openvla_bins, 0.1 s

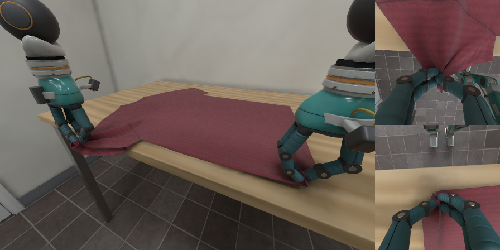R 209 86 241, 0 88 48, -90 -21 38, 0, tips 0 -9 142, 12 9 144, -12 9 144. L -262 33 334, 1 88 47, 90 20 -38, 0, tips 0 5 141, 12 -6 144, -12 -6 144. Base. Head 26 29. Camera 217, 0 -88 -48

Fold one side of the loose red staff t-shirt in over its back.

125 131 122 128 128 128 0 128 128 128 128 128 128 128 128 128 125 131 122 128 128 128 0 128 128 128 128 128 128 128 128 128 128 128 128 128 128
